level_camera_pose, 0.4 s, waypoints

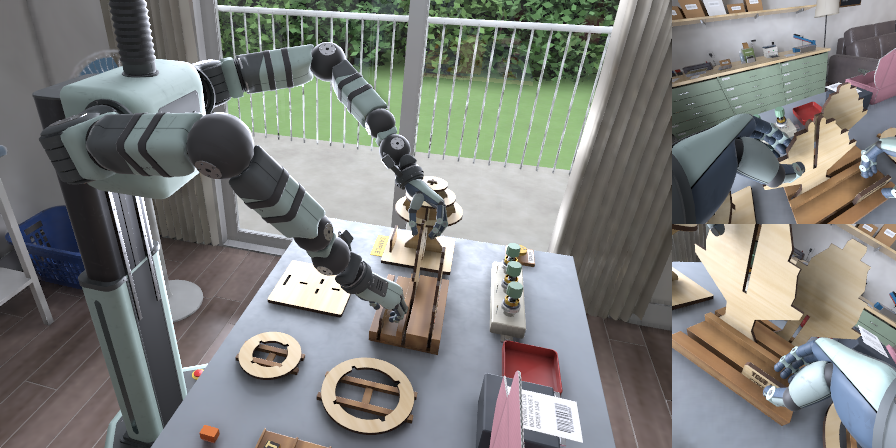R 111 652 767, 10 93 36, 96 1 -27, 22, tips 13 21 104, 18 56 105, 3 56 105, -10 56 102. L 196 544 885, -18 77 -61, -96 0 28, 22, tips 13 -21 104, 18 -55 106, 4 -57 105, -10 -56 102. Base. Camera 710, 1 51 86, 100 -1 0
R528663442510593536596501473022t500500500i500500500m500500500r500500500 L549636471482577439404500528022t500500500i500500500m500500500r500500500 B500500500

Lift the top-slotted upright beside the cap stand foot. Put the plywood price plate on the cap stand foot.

R528666443509593536596501473010t500505500i500492500m500492500r500492500 L548640468482577438404500528010t500495500i500509500m500508500r500508500
